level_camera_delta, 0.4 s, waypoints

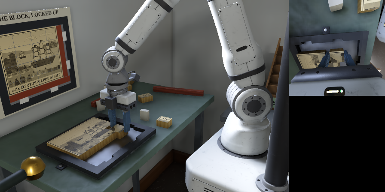R -95 427 819, 0 100 0, 83 0 -56, 45. Base. Camera 461, -1 37 93, 100 4 0

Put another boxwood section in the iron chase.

R499501500500500500515 B500500500
